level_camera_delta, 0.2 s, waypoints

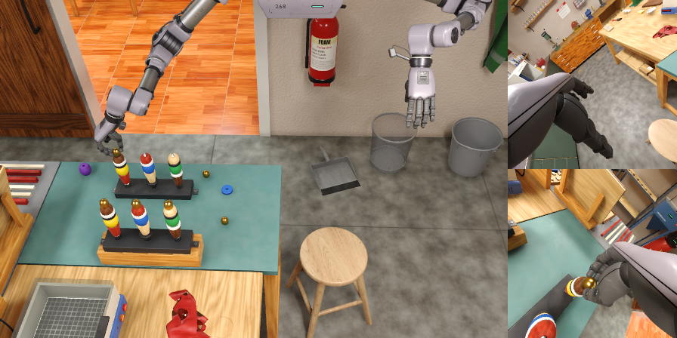R -546 1260 1273, 19 98 3, -97 20 -17, 20, tips 14 29 125, 22 64 125, 5 64 125, -12 43 56, -28 40 51. L 428 1048 1188, 0 100 0, 8 0 100, 96, tips 15 12 123, 26 -105 124, 5 -106 125, -16 -106 122, -40 -102 103. Base. Camera 1482, -3 73 68, 100 5 0

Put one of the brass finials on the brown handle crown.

R499500498500557500485t504520494i499491497m500492497r500500500l500500500 L500500499500500500500 B500500500
